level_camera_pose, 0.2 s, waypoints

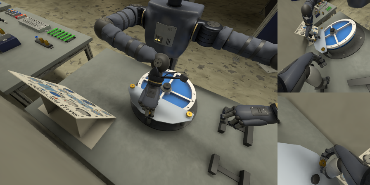R 63 511 278, 0 100 0, -36 0 -93, 17, tips 11 32 124, 25 62 125, 6 65 125, -10 43 56, -22 42 50. L 381 469 211, 0 100 0, 96 0 -26, 36, tips 15 -21 124, 24 -72 126, 6 -72 126, -10 -40 66, -21 -39 59. Base. Camera 641, 1 80 60, 100 -1 0
R516628319500600500464500407017t500500500i500500500m500500500r500500500l500500500 L595617303500600500596500474036t500500500i500500500m500500500r500500500l500500500 B500500500

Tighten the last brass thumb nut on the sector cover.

R516628319500600500450500413002t509529488i497488496m500485493l501500500
